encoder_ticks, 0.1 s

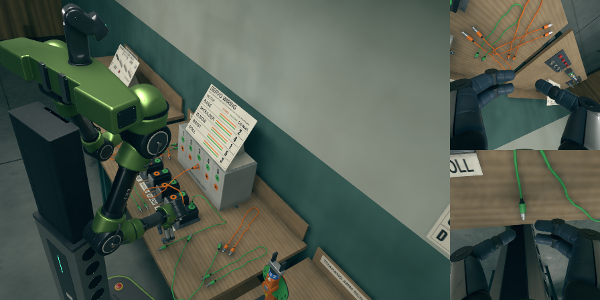R joints 5 -35 113 39 -79 98, 212 -166 86, -15 0 -99, -31 -95 5, 28, tips 0 -23 130, 12 22 130, -12 22 130. L joints 6 13 104 -62 -97 -87, 572 421 344, 33 41 -85, -37 88 29, 30, tips 0 24 129, 12 -23 131, -12 -23 131. Torso joints 824. Base. Camera -517 -889 1359, 69 43 -59, 59 -80 11
2107,1650,3336,2490,1148,3161,28,0,-23,130,12,22,130,-12,22,130,2114,2201,3229,1338,946,1054,30,0,24,129,12,-23,131,-12,-23,131,824,0,0,2048

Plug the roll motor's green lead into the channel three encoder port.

2110,1677,3227,2506,1212,3102,28,0,-23,130,12,22,131,-12,21,130,2114,2201,3230,1338,946,1053,30,0,24,129,12,-23,131,-12,-23,131,824,0,0,2048
